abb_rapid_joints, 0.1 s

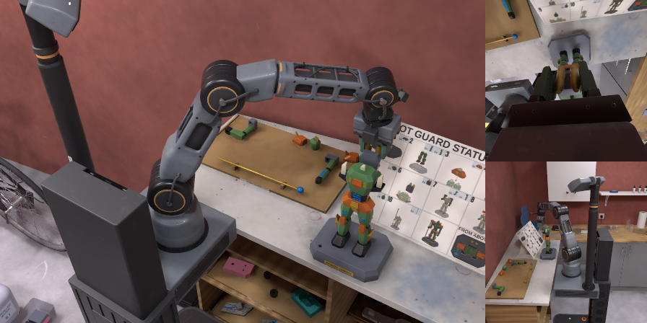R joints 55 21 78 8 75 123, 370 -399 323, 17 -1 -98, 0 -100 1, 41. Torso joints 580. Base. Camera -615 -714 1121, 62 45 -64, 56 -83 -4
MoveAbsJ [55.2,21.2,77.5,8.3,75.4,123.1], vmax, fine, tool0;
g_MoveTo 41.3;
Set_torso [580.3];
Set_base [0.0,0.0,0.0];

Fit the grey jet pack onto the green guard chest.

MoveAbsJ [55.2,21.3,78.3,8.3,74.5,123.0], vmax, fine, tool0;
g_MoveTo 30.3;
Set_base [0.1,0.0,0.0];
